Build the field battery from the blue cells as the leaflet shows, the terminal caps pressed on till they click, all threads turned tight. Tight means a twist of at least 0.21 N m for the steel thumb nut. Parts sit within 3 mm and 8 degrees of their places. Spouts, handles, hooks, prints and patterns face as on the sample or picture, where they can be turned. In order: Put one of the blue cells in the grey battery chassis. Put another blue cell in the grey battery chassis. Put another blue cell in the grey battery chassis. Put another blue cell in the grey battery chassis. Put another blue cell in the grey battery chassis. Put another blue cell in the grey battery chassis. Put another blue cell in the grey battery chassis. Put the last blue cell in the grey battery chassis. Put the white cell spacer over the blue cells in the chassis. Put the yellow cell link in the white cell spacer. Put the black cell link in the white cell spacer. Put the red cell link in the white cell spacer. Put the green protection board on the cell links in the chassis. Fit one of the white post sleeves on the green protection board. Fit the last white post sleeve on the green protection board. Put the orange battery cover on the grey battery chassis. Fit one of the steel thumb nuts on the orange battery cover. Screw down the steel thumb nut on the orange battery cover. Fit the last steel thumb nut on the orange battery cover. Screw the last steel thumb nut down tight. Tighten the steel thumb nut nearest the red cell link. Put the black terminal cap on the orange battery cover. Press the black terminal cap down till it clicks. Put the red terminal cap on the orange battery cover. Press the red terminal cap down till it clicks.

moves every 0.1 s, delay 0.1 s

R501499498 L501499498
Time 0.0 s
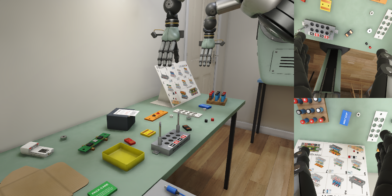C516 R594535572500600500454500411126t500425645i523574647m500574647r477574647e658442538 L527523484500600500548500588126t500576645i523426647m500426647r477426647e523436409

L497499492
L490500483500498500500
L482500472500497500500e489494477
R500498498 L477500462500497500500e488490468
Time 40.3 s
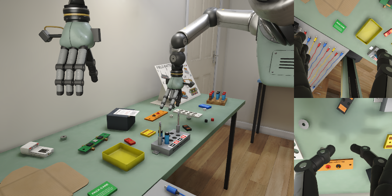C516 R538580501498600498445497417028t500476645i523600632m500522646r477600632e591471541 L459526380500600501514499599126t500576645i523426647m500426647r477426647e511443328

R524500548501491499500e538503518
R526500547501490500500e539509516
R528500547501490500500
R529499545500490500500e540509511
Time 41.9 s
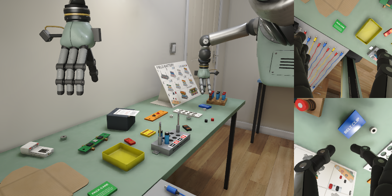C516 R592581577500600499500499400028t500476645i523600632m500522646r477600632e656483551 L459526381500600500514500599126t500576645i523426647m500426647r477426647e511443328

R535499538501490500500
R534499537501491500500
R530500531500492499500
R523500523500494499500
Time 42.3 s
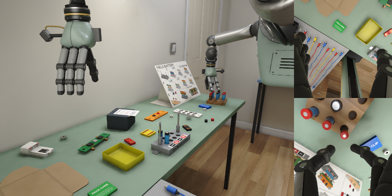C516 R608581594499600499515499401028t500476645i523600632m500522646r477600632e661486549 L459526381500600500514500599126t500576645i523426647m500426647r477426647e511443328

R514499514501496500500
hold
R501498499
hold
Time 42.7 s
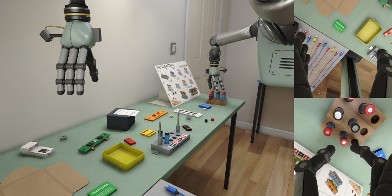C516 R615581601500600499521499402028t500476645i523600632m500522646r477600632e661486550 L459526381500600500514500599126t500576645i523426647m500426647r477426647e511443329

hold
hold
hold
R499498498
hold
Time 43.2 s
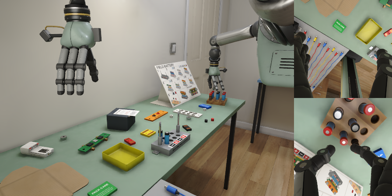C516 R615581601500600500521500402028t500476645i523600632m500522646r477600632e661486550 L459526381500600500514500599126t500576645i523426647m500426647r477426647e511443329

hold
R501500498
R501506498
R502513498
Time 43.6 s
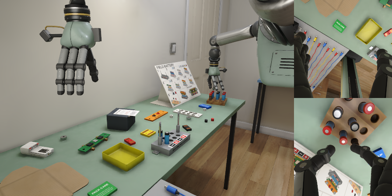C516 R615582601500600500521500402028t500476645i523600632m500522646r477600632e661486550 L459526381500600500514500599126t500576645i523426647m500426647r477426647e511443329

R502514498
R501512499
R500509499
R500506498501500500500
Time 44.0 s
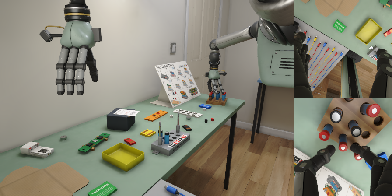C516 R615588601500600499521499402028t500476645i523600632m500522646r477600632e660487550 L459526381500600500514500599126t500576645i523426647m500426647r477426647e511443329

hold
R501499499
hold
hold
Rt500502500i500503497m500499501r500503497
